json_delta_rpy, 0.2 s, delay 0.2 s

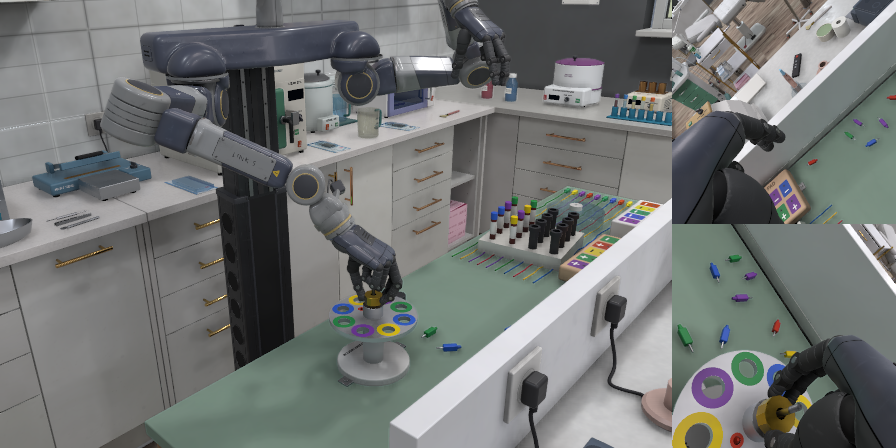R 539 -114 150, 0 0 -100, 78 62 0, 22, tips 12 27 124, 25 64 125, 8 65 125, -10 43 56, -22 42 51. L 417 266 484, 0 0 -100, -100 0 0, 96, tips 15 12 123, 23 -106 124, 6 -106 125, -10 -40 67, -21 -39 60. Base. Camera 1277 -729 677, -75 54 -38, 59 80 -2

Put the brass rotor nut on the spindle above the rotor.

{"right": {"position": {"x": 0.3, "y": -0.5, "z": -0.1}, "rotation": {"roll": 0.2, "pitch": -0.2, "yaw": -14.8}, "grip": 0.08, "thumb": {"thumb_x": 0.8, "thumb_y": 0.1, "thumb_z": 0.9}, "middle": {"middle_x": -0.4, "middle_y": -1.1, "middle_z": -0.2}}, "left": {"position": {"x": -0.1, "y": -0.3, "z": 0.1}}}
